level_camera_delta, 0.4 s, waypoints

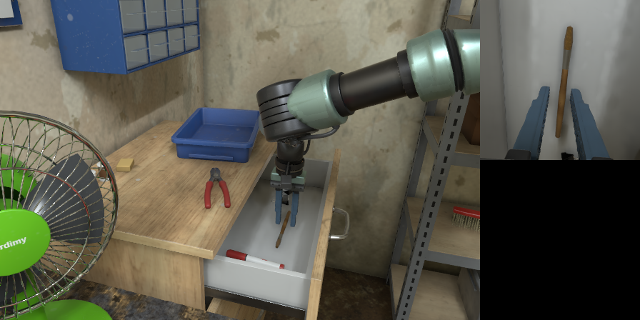R 121 527 783, 0 100 0, -95 0 30, 26. Camera 558, 0 42 91, 100 -1 0

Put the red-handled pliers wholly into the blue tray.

R500360500500500500500
